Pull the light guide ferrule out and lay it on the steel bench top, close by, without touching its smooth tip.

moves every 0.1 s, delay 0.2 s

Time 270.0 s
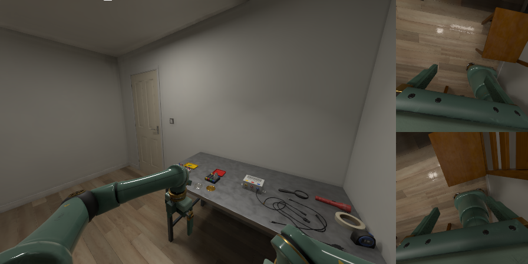C512 R552628297500600499577500436110e599557245 L484622360500600500577500436110e419574328 E539512

hold
E491504
E468515
E436531
E403547
E378559
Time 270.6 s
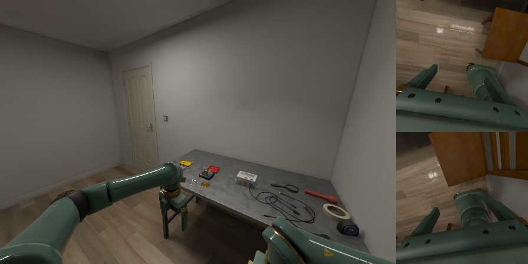C515 R543627302500600499584500445110e596556256 L468620356500600500584500446110e408572317 E533515

E364565
E365564
E378558
E405546
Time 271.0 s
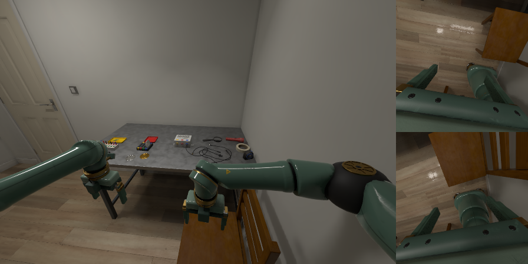C532 R489619312500600499600500505110e559548305 L397612312500600500600500505110e371564244 E497532

E440529
hold
hold
hold
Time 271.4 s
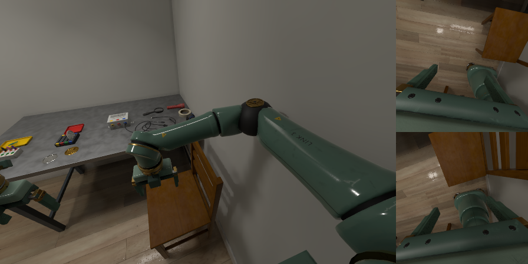C539 R467615307500600499595500530110e536545318 L378609283500600500595500531110e370561211 E482540

hold
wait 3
B501502500
B502507500
L499500500 B503513501
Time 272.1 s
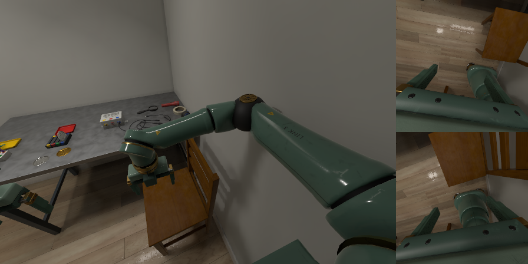C540 R466615306500600499595500532110e535544319 L377609281500600500595500532110e370561209 E481540

B504519501
R499499499 B505525501
R500499499 B506531502
B508536502
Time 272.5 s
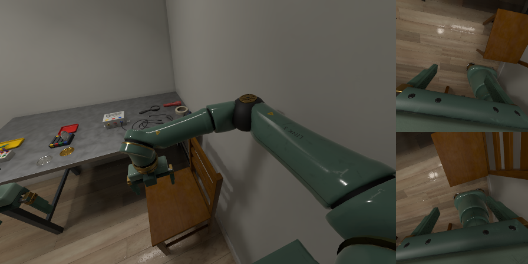C540 R466615306500600499595500532110e533544318 L377609281500600500595500532110e368561209 E481540

B509540502
B510545502
L500500499 B510549502
B511552502
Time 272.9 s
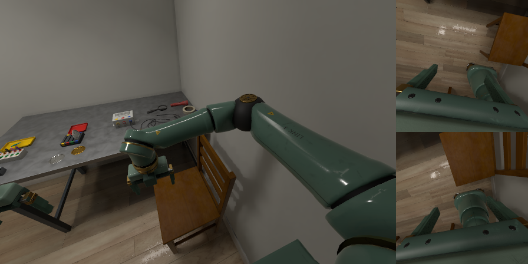C540 R466615306500600499595500532110e532544318 L377609281500600500595500532110e367561209 E481540

B512555503
B512558503
B513559503
B513560503
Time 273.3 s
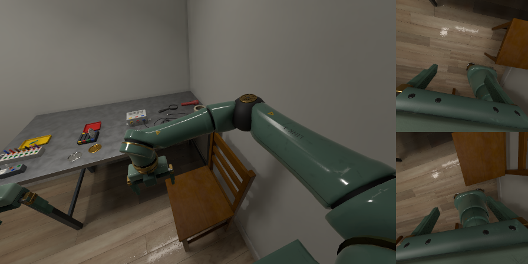C540 R466615306500600499595500532110e532544318 L377609281500600500595500532110e366561209 E481540

B513560503
B513560503
B513560503
B512558503
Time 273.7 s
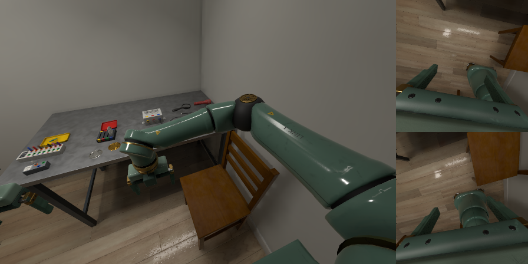C540 R466615306500600499595500532110e535544319 L377609281500600500595500532110e370561209 E481540

B512556503
B511553502
B510549502
B510546502
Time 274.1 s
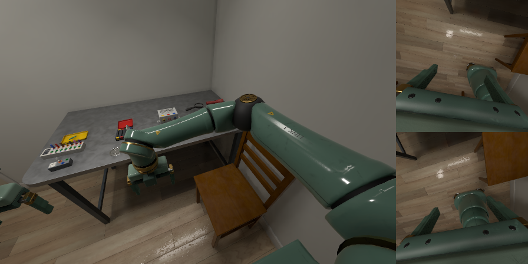C540 R466615306501600499595500532110e536544319 L377609281500600500595500532110e370561209 E481540

B509542502
B508537502
B507533502
B506527502
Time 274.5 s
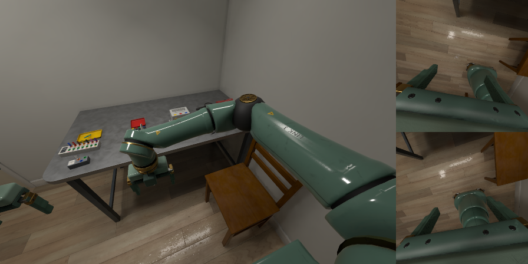C540 R466615306501600499595500532110e536544319 L377609281500600500595500532110e370561209 E481540

B505521501
B504515501
B502509500
hold
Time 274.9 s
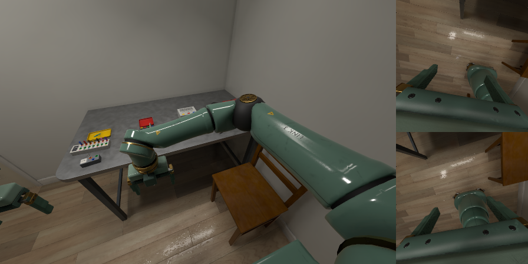C540 R466615306501600499595500532110e535544319 L377609281500600500595500532110e370561209 E481540

B501501500
B503500500
B505499500
B507499501
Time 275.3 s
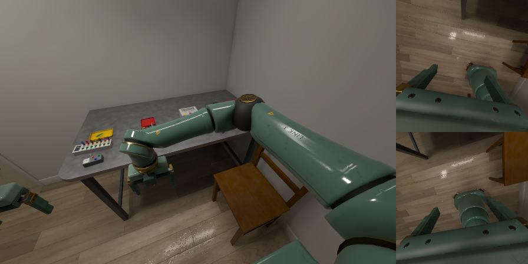C540 R466615306500600499595500532110e535544319 L377609281500600500595500532110e370561210 E481540

B508500501
B510500500
B512499500
B514499500
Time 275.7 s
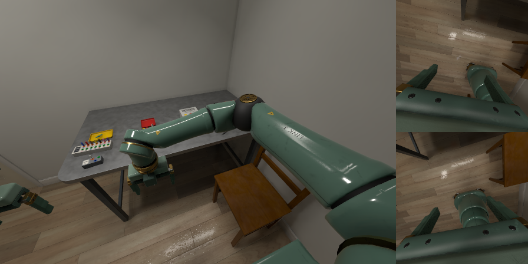C540 R466615306500600499595500532110e535544319 L377609281500600500595500532110e370561210 E481540

B516499501
B517500501
B518500500
B520499500
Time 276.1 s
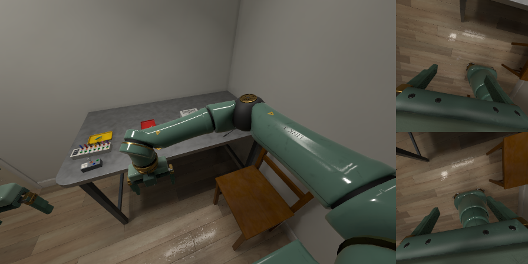C540 R466615306500600499595500532110e535544320 L377609281500600500595500532110e369561210 E481540

B522499501
B523499501
B524499501
B524499501
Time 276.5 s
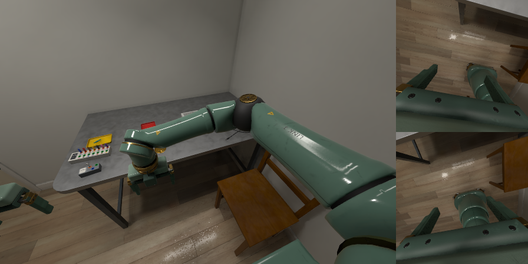C540 R466615306500600499595500532110e535544319 L377609281500600500595500532110e370561209 E481540

B525499501
B527499501
B528499501
B528499501
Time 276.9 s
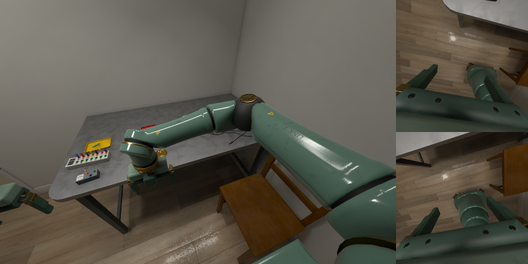C540 R466615306500600499595500532110e535544319 L377609281500600500595500532110e370561209 E481540

B528499501
B528499501
B529499501
B529499501
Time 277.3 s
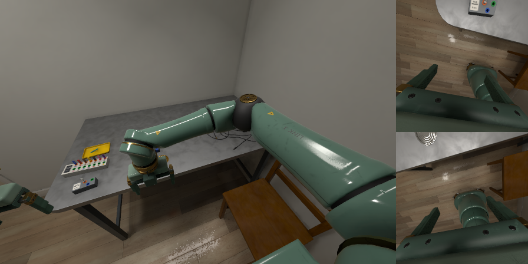C540 R466615306501600499595500532110e535544320 L377609281500600500595500532110e370561211 E481540

B528500501
B528500501
B528499501
B528499501
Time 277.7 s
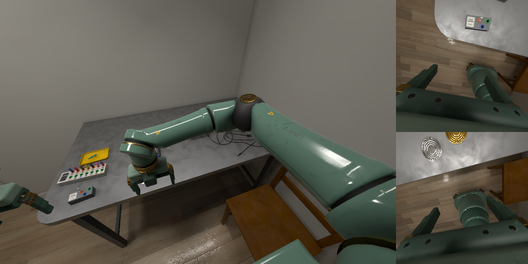C540 R466615306501600499595500532110e535544320 L377609281500600500595500532110e369561210 E481540

B527499501
B526499501
B525499501
B525499501
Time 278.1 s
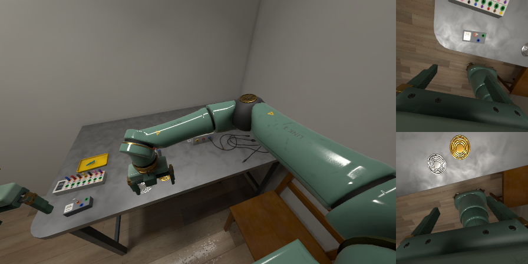C540 R466615306501600499595500532110e535544319 L377609281500600500595500532110e370561209 E481540

B524499500
B522499500
B521499501
B519500501
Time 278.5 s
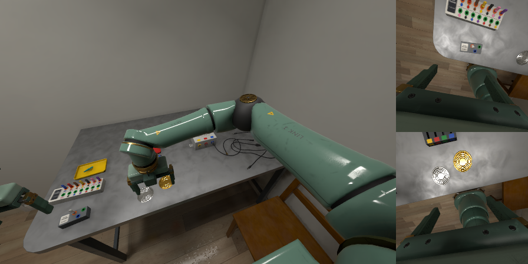C540 R466615306501600499595500532110e535544318 L377609281500600500595500532110e370561209 E481540

B518500501
B517499500
B515499500
B513500501
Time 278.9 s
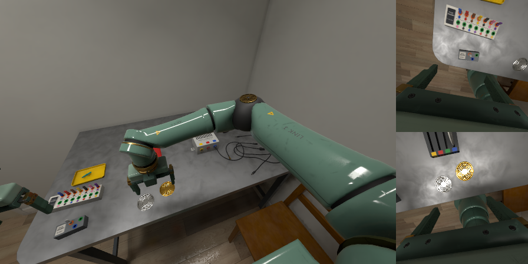C540 R466615306501600499595500532110e535544320 L377609281500600500595500532110e370561210 E481540

B511500501
B510499500
B508499500
B506500500
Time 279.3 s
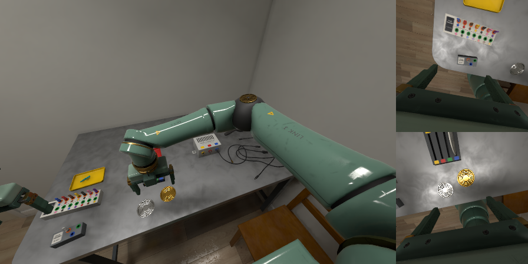C540 R466615306501600499595500532110e536544319 L377609281500600500595500532110e370561209 E481540

B504500500
hold
hold
hold
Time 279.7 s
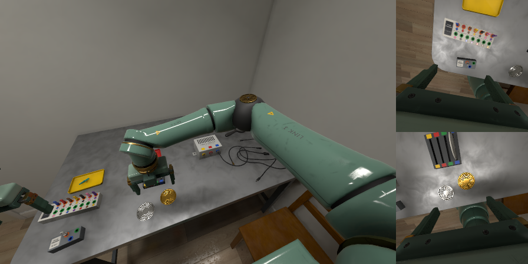C540 R466615306501600499595500532110e536544319 L377609281500600500595500532110e370561209 E481540

R507500506500500500492
R515501514501500500484
R524502523502500501500
R532502530502500501492
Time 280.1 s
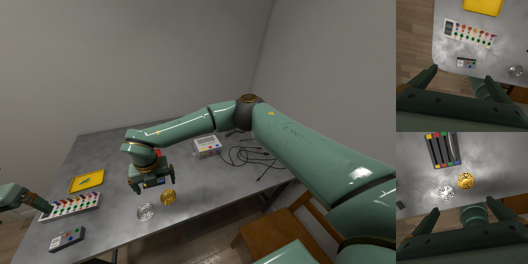C540 R468615308501600499595500532094e539544320 L377609281500600500595500532110e370561209 E481540

R537503534502500501500
R538504535502500500492
R538504536502500500500
R538504536502499501491
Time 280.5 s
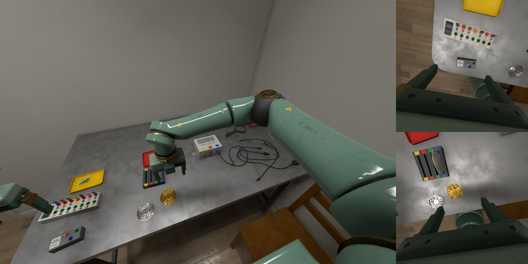C540 R482617321499600502595500532078e554543323 L377609281500600500595500532110e370561209 E481540

R538505535503499501500
R538506535503500500492
R538506536502500500500
R538506536502500500492
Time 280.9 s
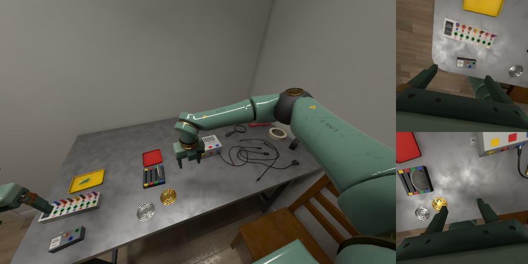C540 R499619337497600506594501533061e570542322 L377609281500600500595500532110e370561209 E481540

R538507535503500500500e525506495
R537508535503500501492
R537510535502500501500
R536510534503500500500
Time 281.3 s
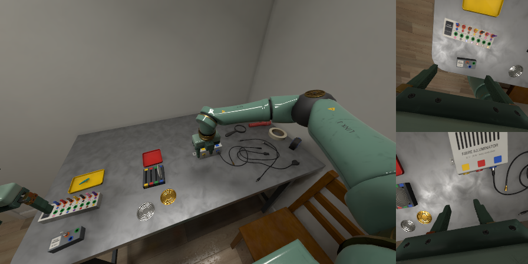C540 R518623355496600509594500533045e581544320 L377609281500600500595500532110e370561209 E481540

R532510529503500500500
R526510524
R519508518
R512505512501500500500
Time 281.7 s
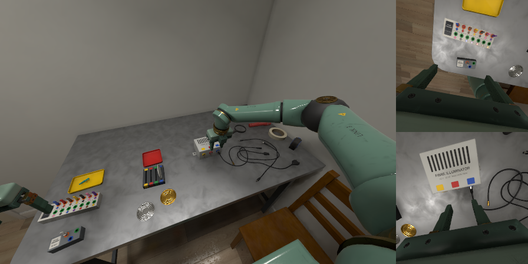C540 R530627367496599512594500533045e586547318 L377609281500600500595500532110e370561209 E481540

R506502506
R502500501501500500500
hold
hold
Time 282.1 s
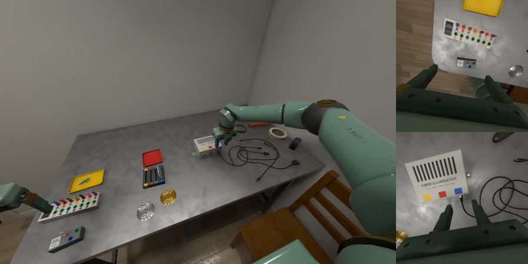C540 R535629371495599513594500533045e586548318 L377609281500600500595500532110e370561209 E481540

R499508498500500500496
R499517498500500500493
R499522498500501500500
R498524499501501500496
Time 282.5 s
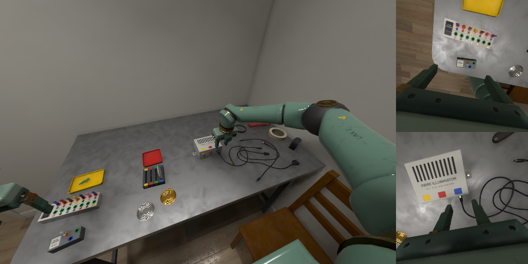C540 R535632371495599513594500533038e586550318 L377609281500600500595500532110e370561209 E481540

R499523500
R499519501500501501496
R499513502
R500509501
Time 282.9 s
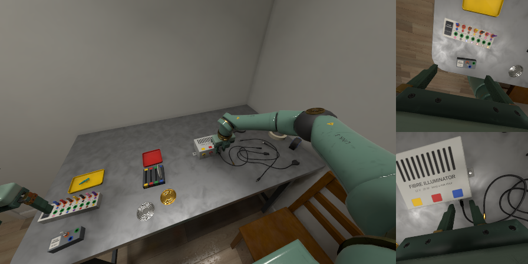C540 R534642371496599513595500532030e583556318 L377609281500600500595500532110e370561209 E481540

R500504500
R500501500
hold
R500499500500500500470
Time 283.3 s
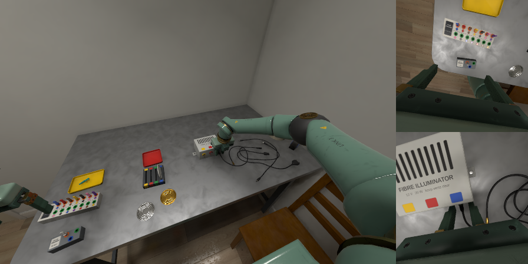C540 R534645371495599513595501532030e581558318 L377609281500600500595500532110e370561209 E481540

hold
hold
hold
hold
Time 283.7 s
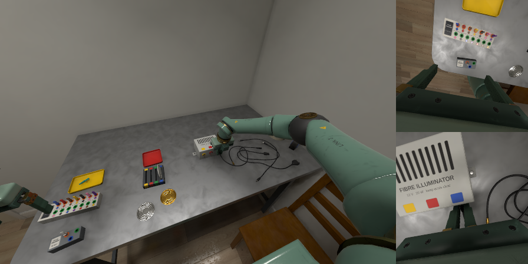C540 R534645371495599513595501532010e581558318 L377609281500600500595500532110e370561209 E481540

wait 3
R501499500
hold
hold
R502499498
R502499496
R503499492
R505499488
R506499485
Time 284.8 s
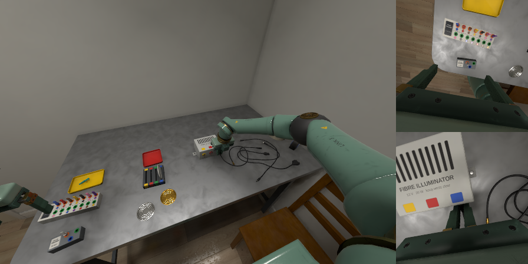C540 R534645370495599514595501532010e583557317 L377609281500600500595500532110e370561209 E481540

R506499484
R506499484
R505500486
R502503487500497500500
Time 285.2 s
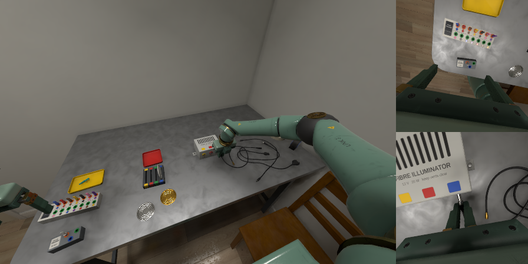C540 R536645365495599514595500532010e588556316 L377609281500600500595500532110e370561209 E481540

R500506487500494500500
R497509488500492500500
R496511490500492500500
R496510493500493500500
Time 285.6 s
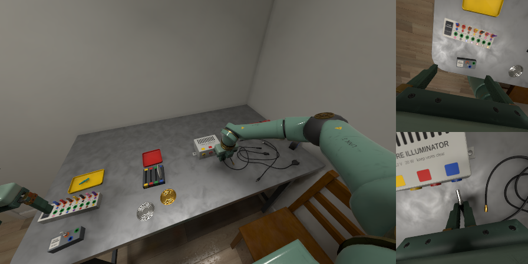C540 R537647360494599513593500537010e590557315 L377609281500600500595500532110e370561209 E481540

R496508496500495500500
R498505498500497500500
hold
hold
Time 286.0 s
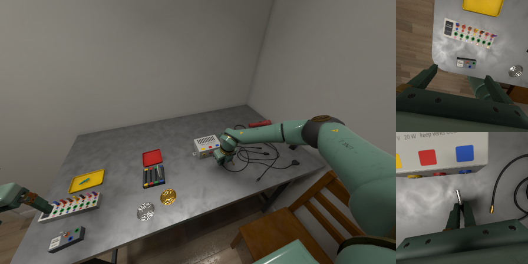C540 R535651357493599513589500546010e589558315 L377609281500600500595500532110e370561209 E481540

hold
R500501500
R500503500
R500504499
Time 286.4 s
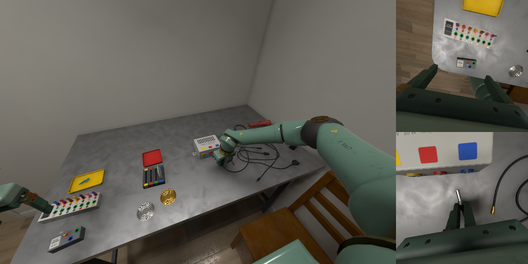C540 R535652357493599513589500546010e589559315 L377609281500600500595500532110e370561209 E481540

R500503499
R500503500
R500503500
R501503500
